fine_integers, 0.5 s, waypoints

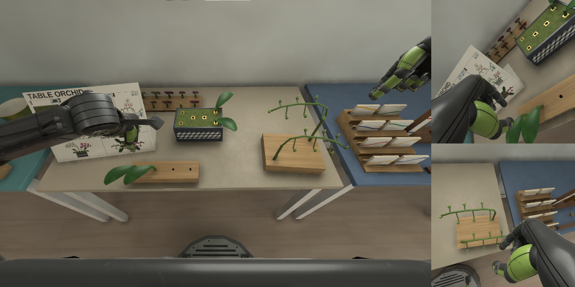R 421 -366 427, -21 42 -88, 70 -56 -44, 11, tips 15 28 125, 15 66 125, 6 43 74, -10 40 66, -22 39 59. L 403 247 254, -11 18 -98, -99 -11 9, 11, tips 15 -28 125, 15 -65 125, 6 -44 75, -10 -40 66, -21 -39 60. Base. Head 0 54. Camera 95 -1 684, 58 0 -81, 0 -100 0
42120,-36642,42659,-24161,-10914,200,1118,1510,2824,12452,1533,6576,12544,600,4309,7425,-977,4006,6593,-2167,3867,5923,40331,24732,25396,-22740,20592,3113,1113,1472,-2813,12464,1531,-6476,12543,636,-4376,7462,-962,-4004,6634,-2127,-3889,6010,0,0,0,19,9481

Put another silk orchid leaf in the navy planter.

42119,-36661,42623,-24166,-10914,206,1040,1548,2745,12461,1518,6547,12536,576,4347,7366,-984,4015,6565,-2147,3868,5926,41169,22652,23945,-20206,19816,3523,1156,1467,-2743,12463,1506,-6483,12526,622,-4312,7430,-983,-4036,6622,-2066,-3875,5957,5,3,-1,22,9482
